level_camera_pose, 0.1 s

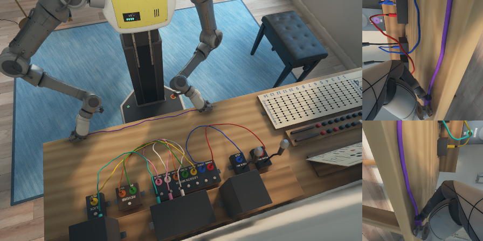R -517 1060 441, -76 61 -23, 28 -1 -96, 3, tips 16 34 134, 17 59 136, 7 48 68, -11 47 60. L 200 1060 648, 75 61 23, -30 0 95, 5, tips 16 -33 135, 18 -59 137, 7 -48 68, -11 -46 60. Base. Camera 1074, 3 88 47, 100 -4 0
R371765360424561477528499404003t500500500i500500500m500500500r500500500 L550765412575561523470500595005t500500500i500500500m500500500r500500500 B500500500

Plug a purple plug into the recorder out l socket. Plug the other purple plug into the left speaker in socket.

R371766360424561477528500404000t502515495i503484494m500499500 L550765412575561523470500595003t500500499i500498500
